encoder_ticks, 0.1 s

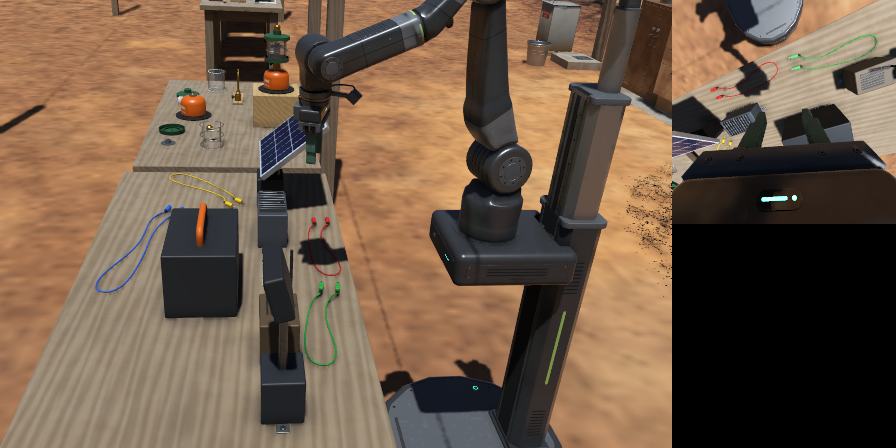R joints -12 23 87 -4 72 31, 503 16 344, -3 -7 -100, 30 95 -7, 51. Torso joints 540. Base. Camera 641 1390 864, -13 -88 -45, -99 11 6
1909,2311,3040,2006,2867,2399,51,540,0,0,2048

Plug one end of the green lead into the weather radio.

1885,2369,3085,1980,2800,2599,19,540,0,0,2048
